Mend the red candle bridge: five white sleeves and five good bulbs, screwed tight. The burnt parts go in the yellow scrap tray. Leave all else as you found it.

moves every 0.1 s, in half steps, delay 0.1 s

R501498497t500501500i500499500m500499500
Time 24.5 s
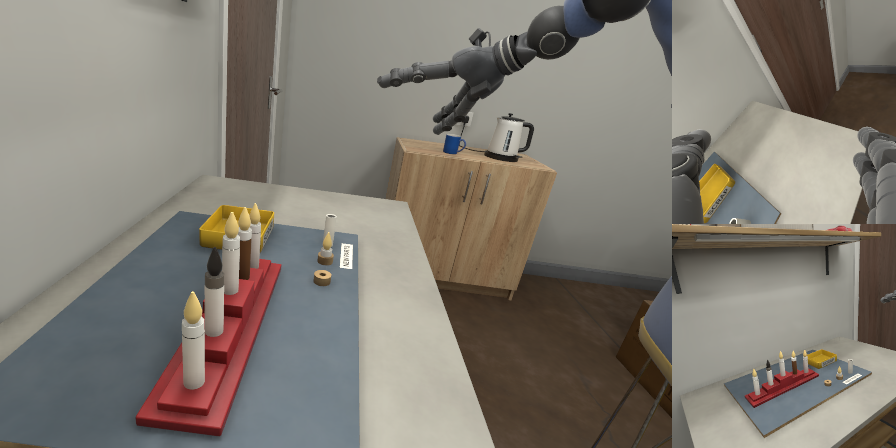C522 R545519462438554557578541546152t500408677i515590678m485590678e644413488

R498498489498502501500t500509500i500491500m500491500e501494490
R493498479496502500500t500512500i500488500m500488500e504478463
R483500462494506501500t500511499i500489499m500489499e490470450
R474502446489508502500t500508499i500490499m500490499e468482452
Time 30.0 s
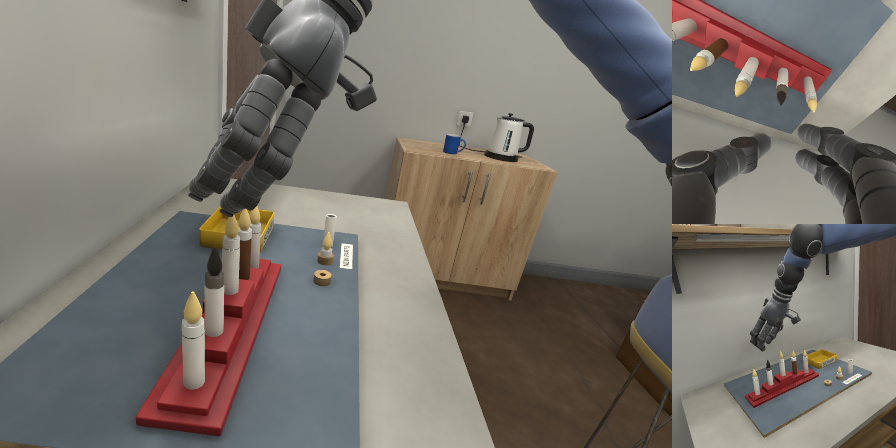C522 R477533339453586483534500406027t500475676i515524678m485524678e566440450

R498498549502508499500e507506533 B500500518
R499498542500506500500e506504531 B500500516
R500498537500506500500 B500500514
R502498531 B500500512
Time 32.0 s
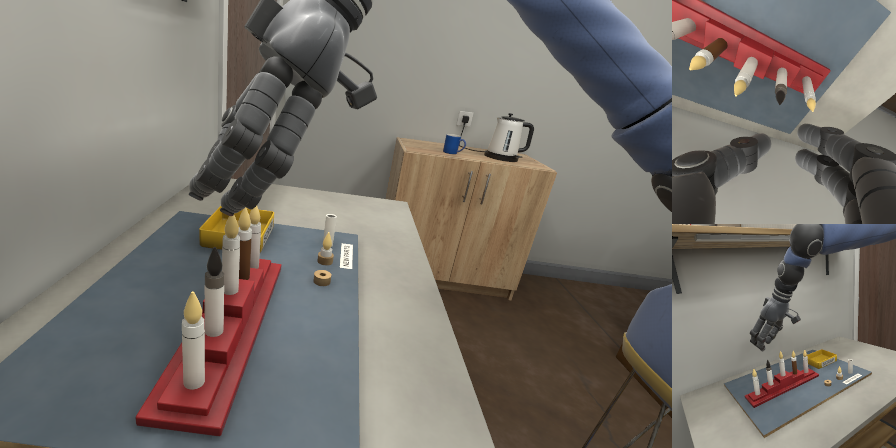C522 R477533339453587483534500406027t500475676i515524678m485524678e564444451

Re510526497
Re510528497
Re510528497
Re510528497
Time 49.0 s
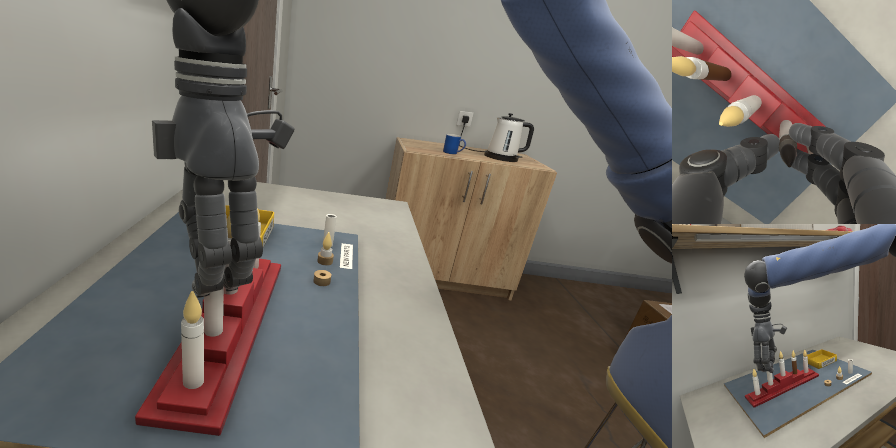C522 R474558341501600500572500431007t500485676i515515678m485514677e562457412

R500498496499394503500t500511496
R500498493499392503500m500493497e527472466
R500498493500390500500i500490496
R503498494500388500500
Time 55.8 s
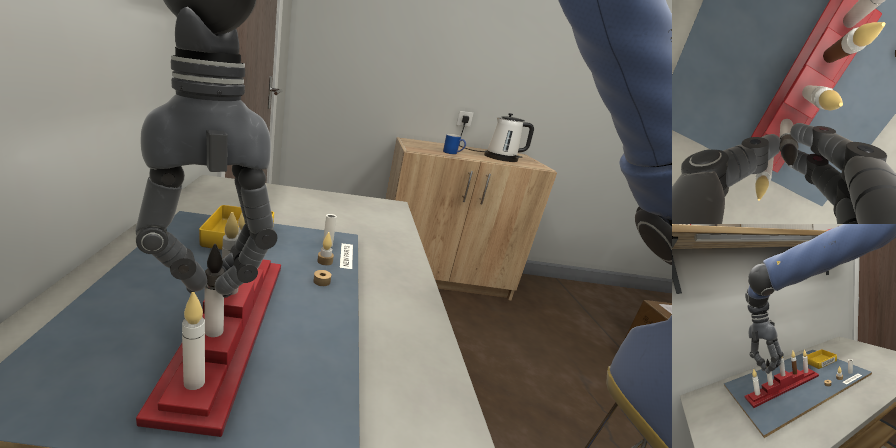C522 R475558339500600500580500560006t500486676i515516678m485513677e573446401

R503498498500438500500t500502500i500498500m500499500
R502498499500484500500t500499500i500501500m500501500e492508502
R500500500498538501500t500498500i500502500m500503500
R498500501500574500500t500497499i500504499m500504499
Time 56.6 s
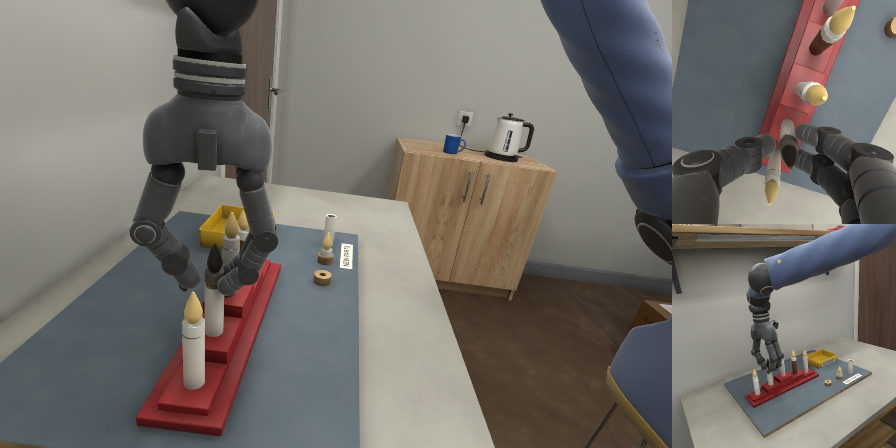C522 R474558340500600500600500501020t500479676i515522678m485520678e566452409

R504498500502602499500
R504498502502592499500
R504498500500582500500t500501500i500498500m500498500e482520506
R503498498500586500500t500502499m500498499
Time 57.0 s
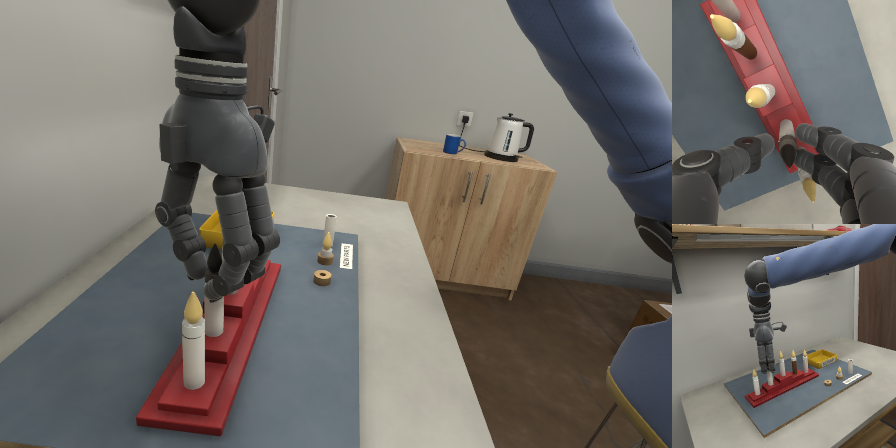C522 R474558341500600500581500441020t500478677i515522678m485521678e562457413

R506496499500596500500t500501500i500499500m500499500e476528511
R503498501500578500500t500502500i500499500m500499500
R503498498501536497500t500504499i500497499m500497499
Rt500500501i500499500m500499500
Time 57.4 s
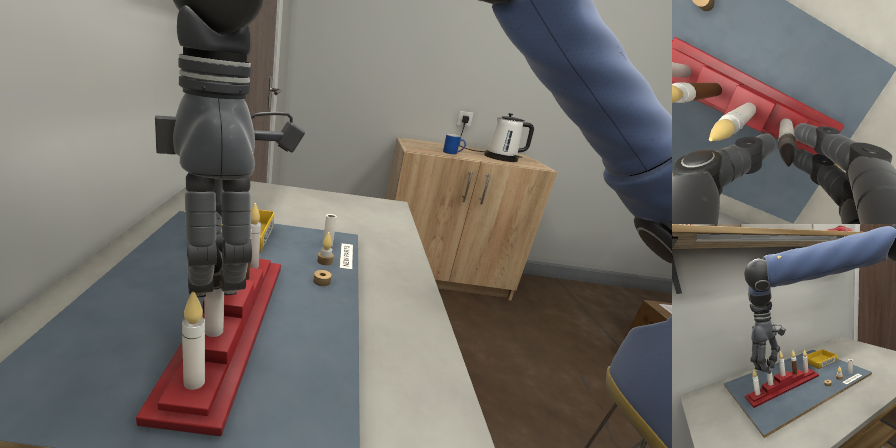C522 R475558341500600500533500405016t500481676i515519678m485519678e558462416

R502498496500500500500t500499500
R502496499m500501501
Rt500499500
hold
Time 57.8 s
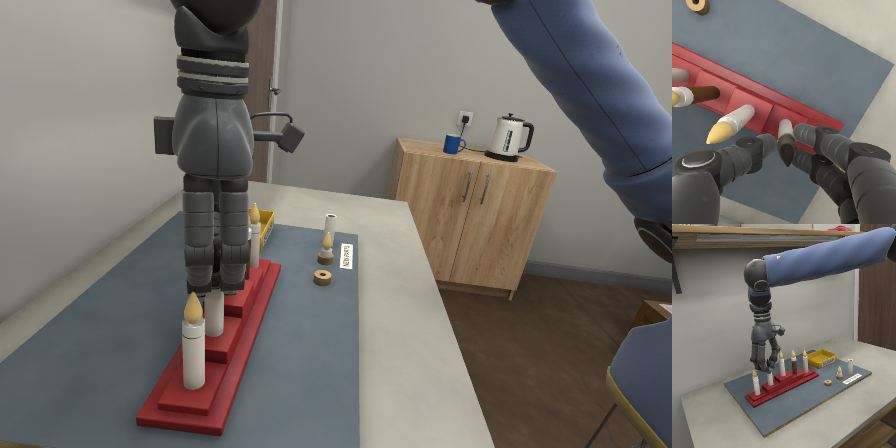C522 R475558341500600500532500405016t500480676i515519678m485519678e558462416

Rt500504500i500496500m500496500
Rt500505500i500495500m500494500e502496492
R503496501t500505500i500495500
Rt500499500i500500499m500494500
Rt500501499i500498499m500499499
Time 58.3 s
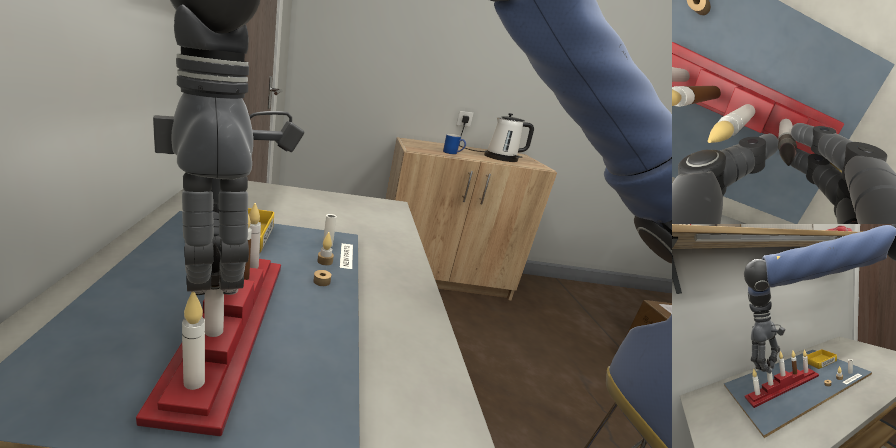C522 R475558341500600500532500405010t500483677i515517679m485514679e559461416

R502500499t500505498i500495498m500496498
R502500499500492500500t500509497i500492498m500493497
R501498497500456500500t500509497e511488482
R500498496501416502500
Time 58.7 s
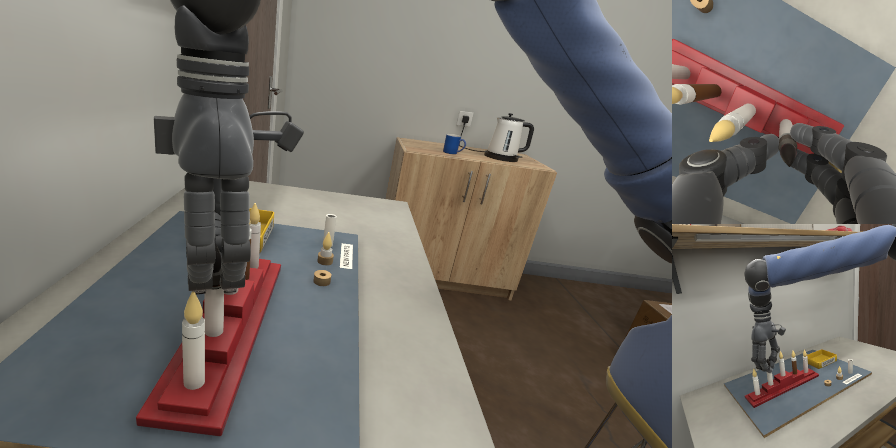C522 R475558341501600500546499411007t500485676i515516678m485513678e560459415

R500498496501398502500t500508497i500491497m500492497
R500498496500396500500t500510496i500491497m500492497
R500498496498394501500m500491497e527472471
R501500495498392501500t500511496i500490497
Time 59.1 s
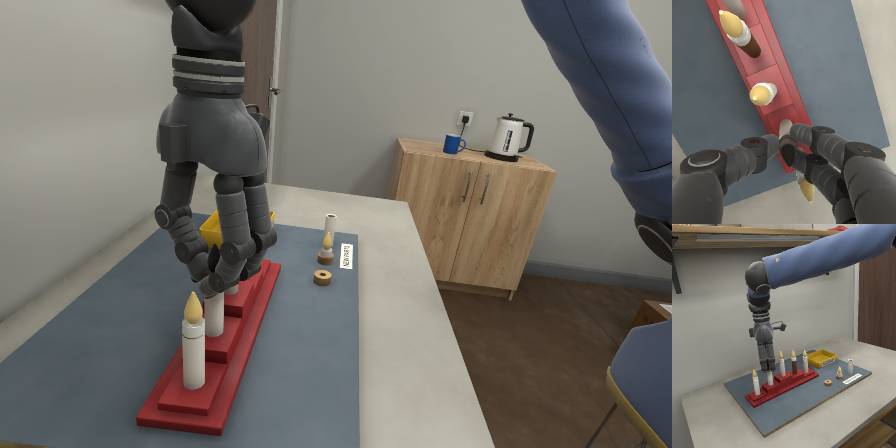C522 R474558341501600500595499470006t500485676i515515678m485513678e566453408

R502498496499390503500t500510496i500490496
R502498496499390503500
R504498495500392500500
R504498495500394500500
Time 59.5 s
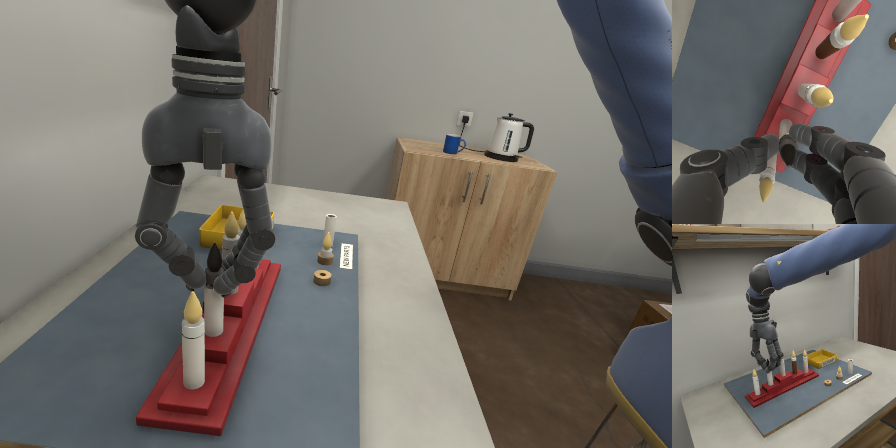C522 R474558340501600500586499552006t500485676i515515678m485512678e573446401

R502494496498428501500
R503490498498468501500
hold
hold
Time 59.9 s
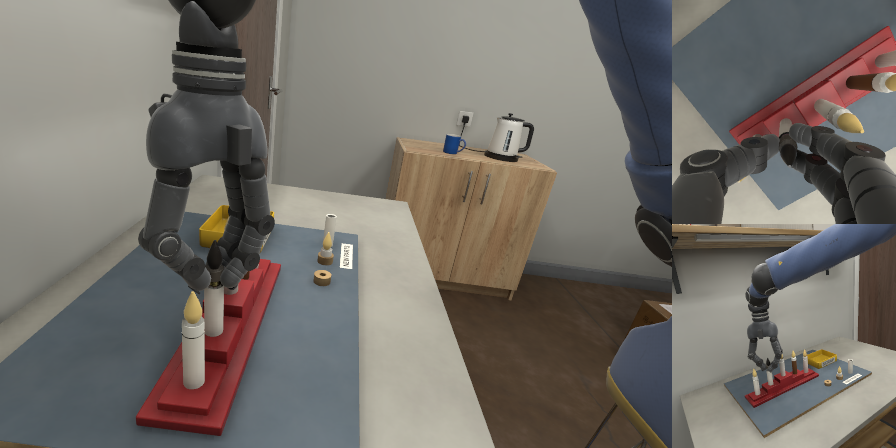C522 R475557340500600500564500577006t500485676i515515678m485512678e576444399

hold
R501470497e491506505
R502440499501500502500e493504508
R501416506499498503500e501498509
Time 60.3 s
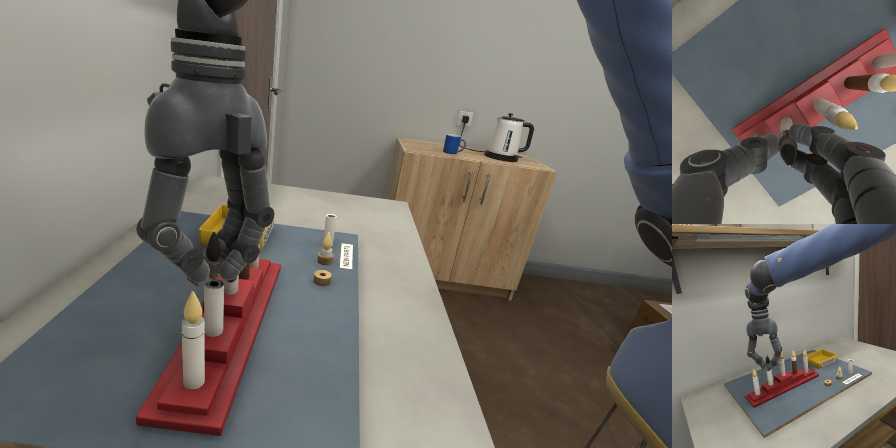C522 R474551340500600500564500577006t500485676i515515678m485512678e576444401

R499408519500494504500e505494513
R493432552503488512500e502494552
R491468584505482520500e496502601
R488494604505478525500e492514631
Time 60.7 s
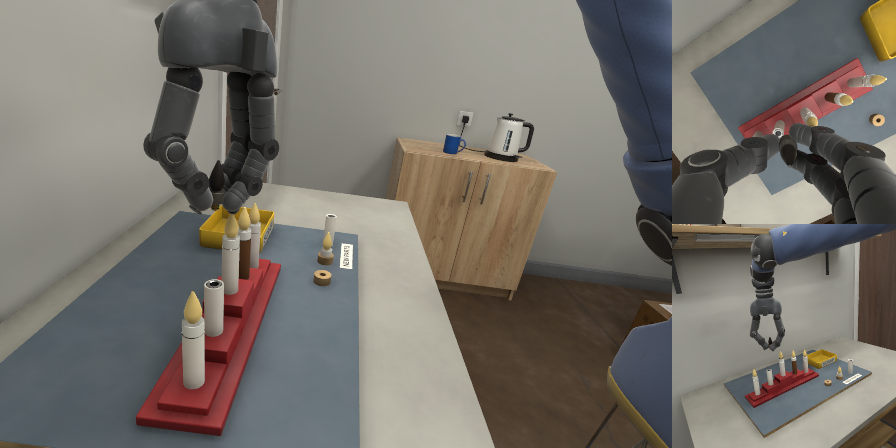C522 R473537351490600500557505582006t500485676i515515678m485512678e578442415

R487506606505476525500e491526641
R487516602507478524500e495528632
R488524595509480525500e499532623
R488534592509480525500e503538618
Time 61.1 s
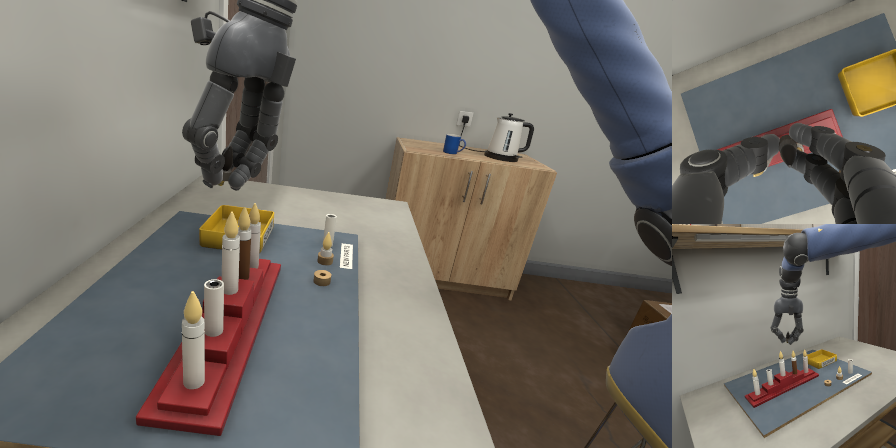C522 R469541374472596502540510591006t500485676i515515678m485512678e578447445

R488542595508480523500e509540612
R489544594508480523500e506552614
R490544591510482522500e507554609
R488548592511482524500e514550600
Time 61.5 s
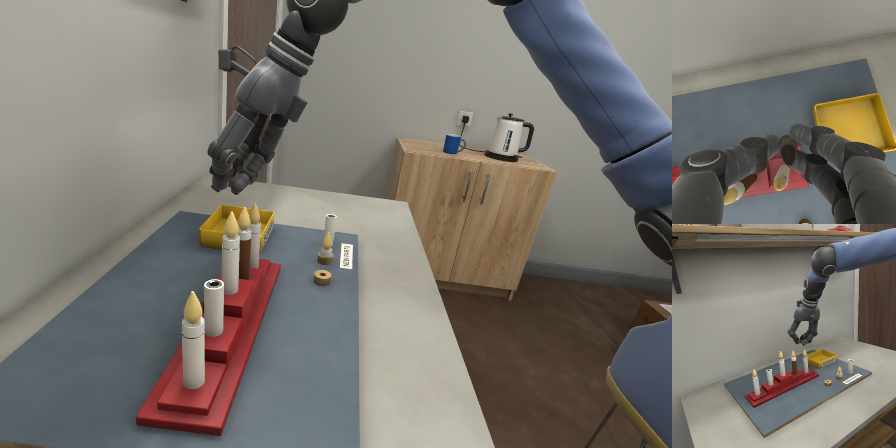C522 R465551396456590503524509597006t500485676i515515678m485512678e580457470

R488548592513482523500e512566606
R490546591513482523500e512576606
R488546588512484521500e511588604
R491540565510490517500e507578581
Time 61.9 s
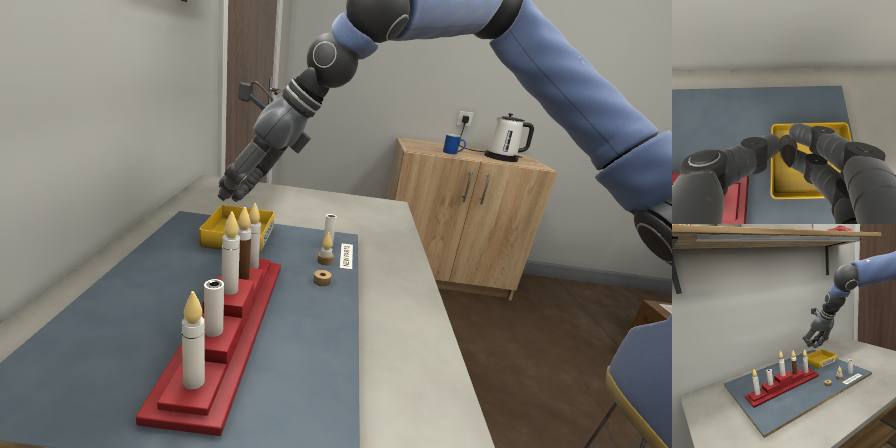C522 R463561414443582504511503599006t500485676i515515678m485512678e583468487

R497536539506494510500e499562554
R499518514e495538528
R501502502501500502500
hold
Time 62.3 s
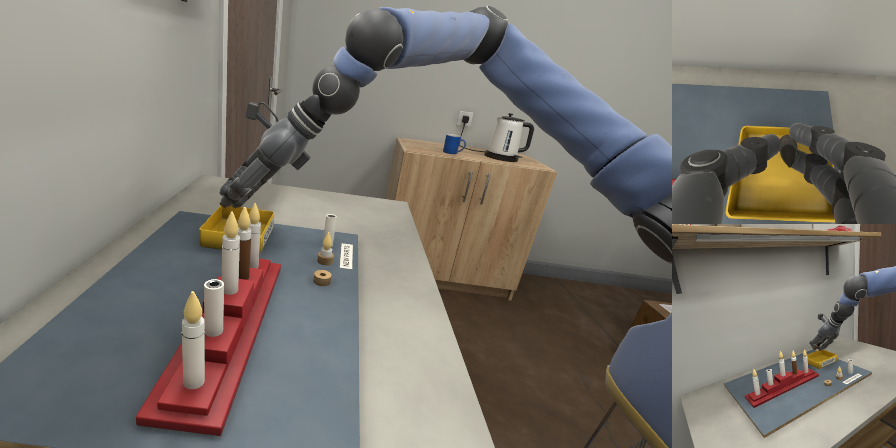C522 R461567422437578504506500600006t500485676i515515678m485512678e584480500

hold
hold
hold
R504520500
R507542500
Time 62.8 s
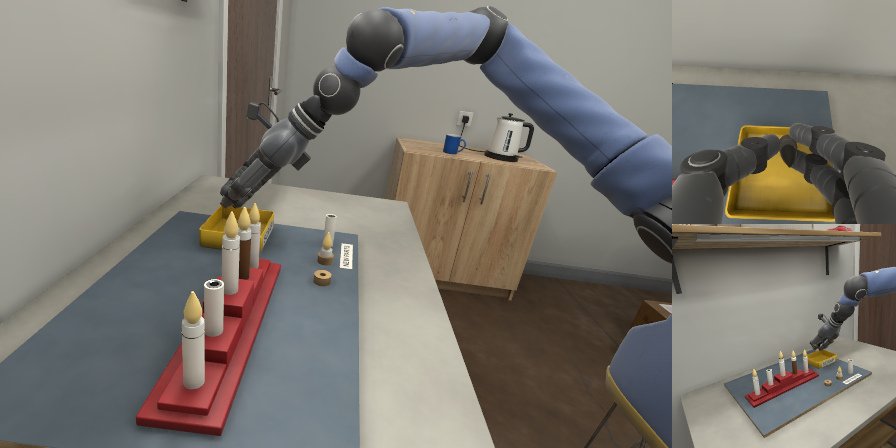C522 R461568422437578504507500600006t500485676i515515678m485512678e583481500

R504550500
R503544498t500508497i500492497m500494498
R502524496t500503499i500497499m500498499
R502504496t500499500i500501500m500501500
